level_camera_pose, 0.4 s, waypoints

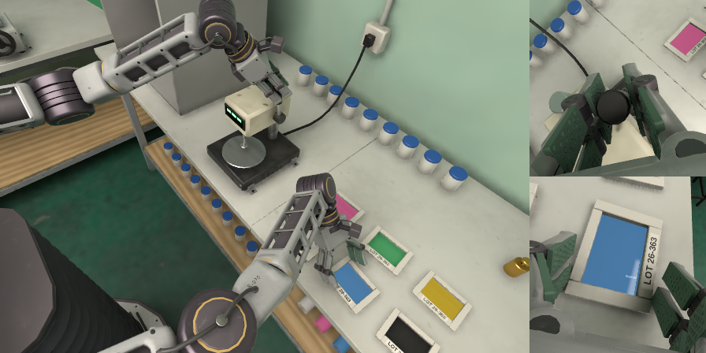R 242 752 291, 39 74 -55, -82 1 -58, 89. L 59 468 638, 58 79 19, 21 8 -97, 23. Camera 778, 4 79 61, 100 -5 0
R561688323539574445418501442089 L515617410558579519521508403023

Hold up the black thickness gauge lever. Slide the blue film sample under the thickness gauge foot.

R560683323539574445418501442079 L515617409558579519521508403013
